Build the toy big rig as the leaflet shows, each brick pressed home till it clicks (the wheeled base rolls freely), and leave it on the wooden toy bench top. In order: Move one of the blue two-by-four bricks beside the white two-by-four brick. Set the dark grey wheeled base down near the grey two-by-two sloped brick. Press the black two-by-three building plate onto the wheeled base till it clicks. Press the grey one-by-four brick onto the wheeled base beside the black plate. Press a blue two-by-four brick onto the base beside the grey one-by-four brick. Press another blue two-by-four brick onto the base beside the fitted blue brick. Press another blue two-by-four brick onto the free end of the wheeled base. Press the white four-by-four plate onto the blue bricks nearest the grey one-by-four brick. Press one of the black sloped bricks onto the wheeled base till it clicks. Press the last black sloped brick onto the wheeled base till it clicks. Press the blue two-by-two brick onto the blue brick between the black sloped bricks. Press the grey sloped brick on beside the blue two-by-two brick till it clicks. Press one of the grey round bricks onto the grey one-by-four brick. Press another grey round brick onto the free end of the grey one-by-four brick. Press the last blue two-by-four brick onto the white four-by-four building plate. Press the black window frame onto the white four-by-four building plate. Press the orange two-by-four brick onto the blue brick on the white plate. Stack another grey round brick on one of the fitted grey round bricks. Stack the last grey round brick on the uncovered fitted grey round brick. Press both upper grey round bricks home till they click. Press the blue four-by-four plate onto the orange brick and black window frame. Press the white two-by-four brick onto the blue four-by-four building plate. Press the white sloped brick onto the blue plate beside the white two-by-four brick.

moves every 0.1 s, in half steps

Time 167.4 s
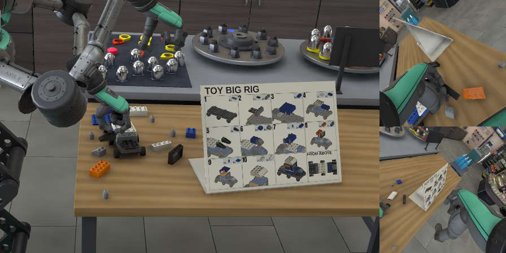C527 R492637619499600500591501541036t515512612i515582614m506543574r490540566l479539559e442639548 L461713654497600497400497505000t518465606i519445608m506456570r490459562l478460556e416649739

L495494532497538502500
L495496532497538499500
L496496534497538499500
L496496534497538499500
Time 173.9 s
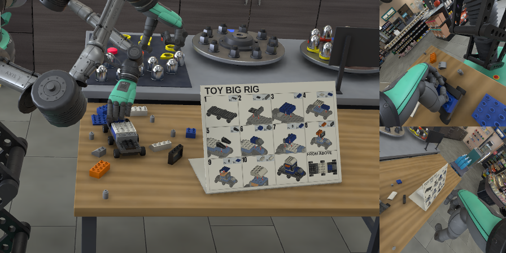C527 R492637620499600500591501541036t515512612i515582614m506543574r490540566l479539559e442639548 L456726696493599491520510598000t518464606i519446607m506457570r490459562l478460556e401644753

L499500498
L499498498
L501498497
L503498498
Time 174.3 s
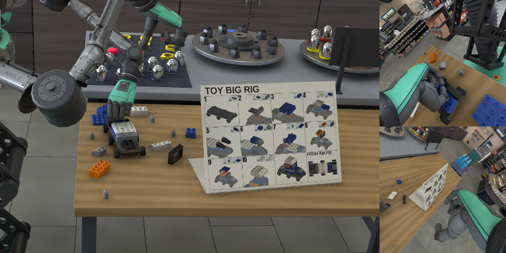C527 R492637620499600500591501541036t515512612i515582614m506543574r490540566l479539559e442639548 L456726696493599491520510597000t518464606i519447607m506457569r490459562l478460556e401644753

L503500498t500498499i500501500
L502502499
L500504500t500496501i500502501m500500505r500500504l501501504
Lt500496501
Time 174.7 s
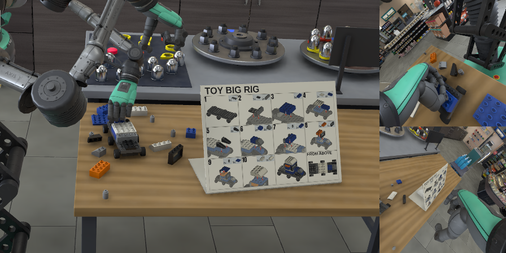C527 R492637620499600500591501541036t515512612i515582614m506543574r490540566l479539559e442639548 L457727695493599491520510597000t518461606i519448608m506457572r490460564l479461558e401644753

L500502500
Lt500499500i500501500l500500501
Lt500499499i500503498m500500499r500500499l500500499
Lm500500497r500500498l500500498
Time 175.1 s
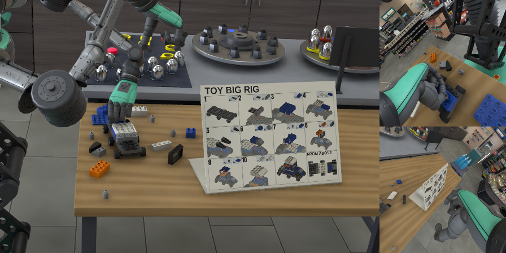C527 R492637619499600500591500541036t515512612i515582614m506543574r490540566l479539559e442639548 L457727695493599491520510597000t517460606i519448608m506457573r490459565l479461559e401644753

L498502501r500500497l500500497
L500500500m500500497r500500497
Ll500499498
hold
